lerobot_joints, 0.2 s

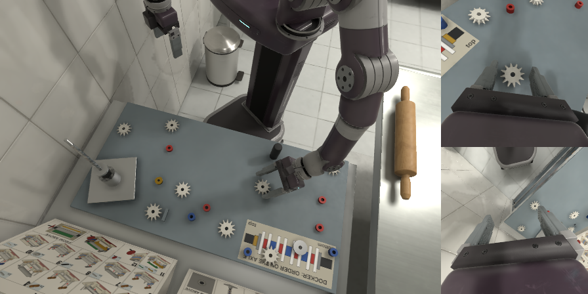R joints -26 13 27 114 0 26 26, 345 -50 282, 0 0 -100, 0 100 0, 94. L joints 69 59 59 54 78 49 10, 329 429 42, 67 -33 -67, -44 -90 0, 67. Torso joints 815. Base. Camera 593 533 849, -26 -33 -91, -80 61 1
{"right_j1.pos": -25.8, "right_j2.pos": 13.0, "right_j3.pos": 26.6, "right_j4.pos": 114.0, "right_j5.pos": 0.0, "right_j6.pos": 26.4, "right_j7.pos": 25.8, "right_grip.pos": 100, "left_j1.pos": 69.1, "left_j2.pos": 58.7, "left_j3.pos": 59.4, "left_j4.pos": 53.7, "left_j5.pos": 77.8, "left_j6.pos": 49.3, "left_j7.pos": 10.5, "left_grip.pos": 72, "t1.pos": 815.2, "forward.pos": 0.0, "left.pos": 0.0, "turn_left.pos": 0.0}

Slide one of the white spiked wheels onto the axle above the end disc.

{"right_j1.pos": -25.8, "right_j2.pos": 13.1, "right_j3.pos": 26.6, "right_j4.pos": 114.0, "right_j5.pos": 0.0, "right_j6.pos": 26.4, "right_j7.pos": 25.8, "right_grip.pos": 100, "left_j1.pos": 69.1, "left_j2.pos": 59.9, "left_j3.pos": 59.1, "left_j4.pos": 52.8, "left_j5.pos": 78.0, "left_j6.pos": 49.1, "left_j7.pos": 10.3, "left_grip.pos": 72, "t1.pos": 815.2, "forward.pos": 0.1, "left.pos": 0.0, "turn_left.pos": 0.0}
